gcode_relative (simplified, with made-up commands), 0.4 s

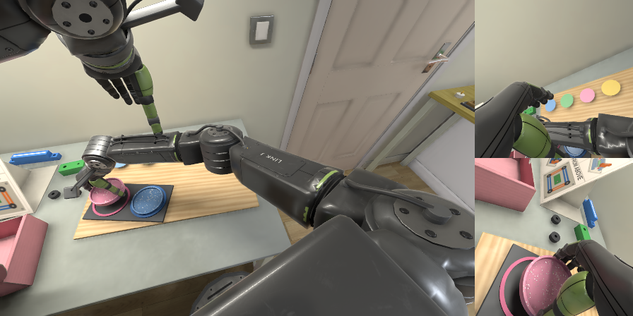R 561 184 64, 0 0 -100, 66 75 0, 95, tips 16 -10 124, 21 100 125, 4 100 125, -12 96 121, -27 94 107. L 425 -36 377, 0 0 -100, -100 0 0, 96, tips 15 12 123, 21 -106 124, 4 -106 125, -13 -107 122, -28 -104 102. Base. Camera 91 -37 590, 55 -32 -77, -50 -87 0

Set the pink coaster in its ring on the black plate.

T1 G91 G1 X-1.7 Y1.4 Z-1.5 A-0.3 B-0.4 C0.0 S80.4
